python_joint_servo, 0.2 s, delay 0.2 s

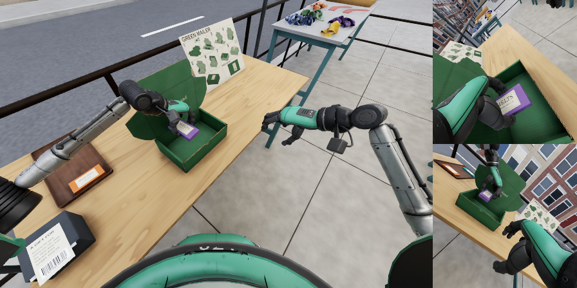R joints 4 40 3 124 70 -70 -28, 435 -193 169, 17 20 -97, 61 75 26, 63, tips 15 8 124, 24 86 125, 6 86 126, -10 41 66, -22 39 59. L joints 41 44 -43 110 51 -68 10, 502 120 131, 0 0 -100, -81 59 0, 51, tips 15 -13 124, 24 -79 126, 6 -79 125, -10 -43 56, -22 -42 51. Torso joints 285. Base. Head 0 49. Camera 113 0 551, 60 0 -80, 0 -100 0
right.servo_j([0.069, 0.696, 0.053, 2.168, 1.221, -1.223, -0.494])
right.gripper.move(0.063)
right.move_thumb(0.015, 0.008, 0.124)
right.move_index(0.024, 0.086, 0.125)
right.move_middle(0.006, 0.086, 0.126)
right.move_ring(-0.010, 0.041, 0.066)
right.move_little(-0.022, 0.039, 0.059)
left.servo_j([0.724, 0.762, -0.749, 1.917, 0.884, -1.192, 0.182])
left.gripper.move(0.051)
left.move_thumb(0.015, -0.013, 0.124)
left.move_index(0.024, -0.079, 0.126)
left.move_middle(0.006, -0.079, 0.125)
left.move_ring(-0.010, -0.043, 0.056)
left.move_little(-0.022, -0.042, 0.051)
torso.move(0.285)
base.move(0.000, 0.000, 0.000)
head.move(-0.002, 0.849)

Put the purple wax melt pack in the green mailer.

right.servo_j([0.067, 0.696, 0.054, 2.170, 1.221, -1.223, -0.493])
right.move_index(0.024, 0.085, 0.126)
right.move_middle(0.006, 0.085, 0.126)
right.move_little(-0.021, 0.039, 0.059)
left.servo_j([0.771, 0.542, -0.844, 1.551, 0.843, -1.025, -0.007])
left.gripper.move(0.036)
left.move_thumb(0.015, -0.025, 0.123)
left.move_index(0.024, -0.072, 0.124)
left.move_middle(0.006, -0.074, 0.124)
left.move_ring(-0.010, -0.044, 0.056)
left.move_little(-0.021, -0.041, 0.052)
